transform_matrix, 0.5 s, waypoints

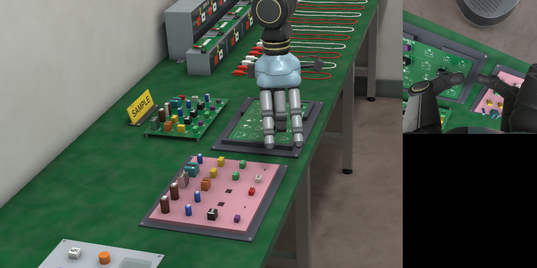R 510 98 48, -3 5 -100, -50 86 6, 21, tips 0 -23 157, 30 125 157, 0 21 160, -30 125 157. Camera -110 1329 736, 50 -74 -45, -85 -52 -9
matrix: -0.864 -0.502 -0.029 0.510 -0.503 0.863 0.048 0.098 0.001 0.056 -0.998 0.048; gripper: 0.021; thumb: 0.000 -0.023 0.157; index: 0.030 0.125 0.157; middle: 0.000 0.021 0.160; ring: -0.030 0.125 0.157

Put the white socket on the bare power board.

matrix: -0.985 -0.170 -0.014 0.481 -0.170 0.982 0.077 0.254 0.001 0.078 -0.997 0.039; index: 0.030 0.124 0.157; middle: 0.000 0.020 0.160
